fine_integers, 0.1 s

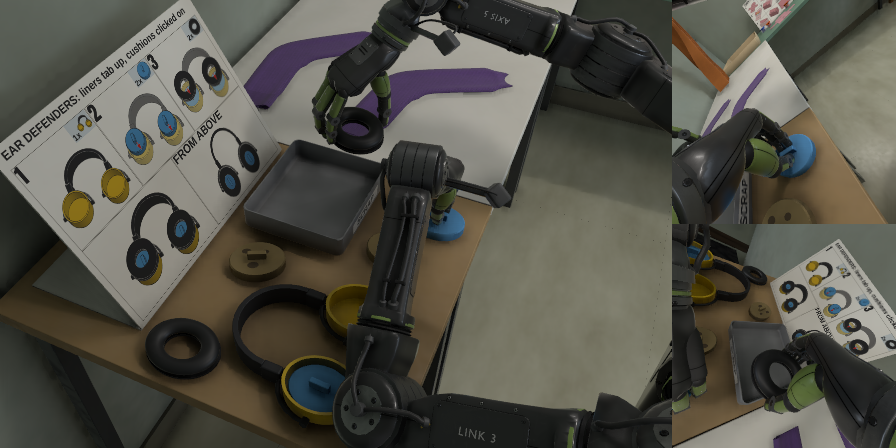R 620 -56 129, -1 -1 -100, 44 90 -1, 76, tips 15 3 126, 21 94 126, 4 94 126, -13 91 122, -27 92 108. L 461 -66 34, 3 -10 -99, -26 96 -10, 8, tips 15 -35 124, 21 -58 126, 4 -58 126, -13 -58 122, -27 -59 109. Camera 135 601 760, 43 -54 -72, -78 -63 1
62000,-5608,12875,-7084,-30564,116,7572,1530,346,12569,2113,9390,12610,409,9447,12595,-1253,9140,12195,-2702,9247,10799,46129,-6556,3439,-4136,30885,-1603,802,1518,-3518,12436,2078,-5828,12599,391,-5810,12581,-1253,-5757,12170,-2748,-5927,10926

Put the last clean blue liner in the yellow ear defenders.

62008,-5599,12873,-7082,-30563,131,6072,1706,4151,12168,1988,6939,12595,559,8267,12570,-1196,8708,12200,-2727,9384,10720,46084,-6571,3429,-4134,30887,-1605,0,1717,-5518,11636,2078,-4628,12099,391,-5310,12281,-1251,-5325,12164,-2741,-5500,10923
